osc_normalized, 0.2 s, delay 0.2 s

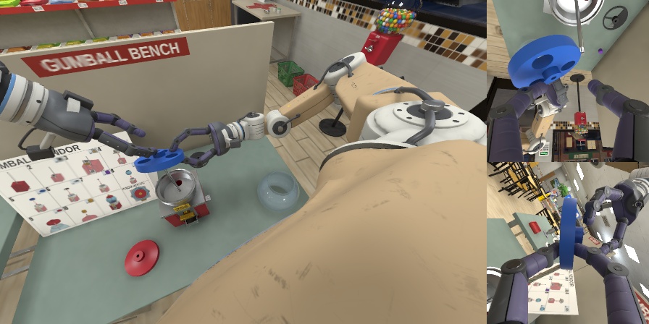R 365 -118 358, 18 98 12, 45 -19 87, 10, tips 0 -14 145, 0 12 146. L 397 -74 410, -5 -57 -82, 100 -8 -1, 51, tips 0 34 146, 0 -34 147. Base. Head -44 53. Camera 71 -55 664, 43 -42 -80, -70 -71 0

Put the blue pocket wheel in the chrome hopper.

[-0.006, -0.005, 0.019, -0.012, -0.080, -0.024, 1.00, 0.000, 0.000, 0.000, 0.000, 0.000, 0.000, 0.032, 0.045, 0.060, 0.004, 0.002, -0.030, 0.12, 0.000, 0.000, 0.000, 0.000, 0.000, 0.000, 0.000, 0.000, 0.000, 0.000, 0.000]
